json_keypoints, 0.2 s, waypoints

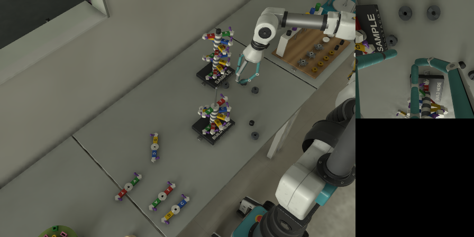R 507 -326 881, 12 19 -98, -85 53 0, 27, tips 0 -47 199, 6 3 200, -6 4 200. Base. Camera 35 449 1936, 42 -35 -84, -70 -71 -6
{"arm": {"points": [493.0, -348.7, 997.9, 527.3, -338.8, 880.9, 487.2, -313.6, 880.9], "thumb": [0.0, -46.5, 199.3], "index": [5.9, 3.3, 199.8], "middle": [-5.9, 3.6, 200.0]}, "base": [0.0, 0.0, 0.000]}

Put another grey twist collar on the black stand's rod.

{"arm": {"points": [507.7, -343.2, 981.9, 545.9, -342.1, 865.8, 516.6, -306.4, 865.7], "thumb": [0.0, -46.8, 199.3], "index": [5.3, 3.0, 198.8], "middle": [-5.1, 3.5, 199.5]}, "base": [-0.1, 0.1, 0.000]}
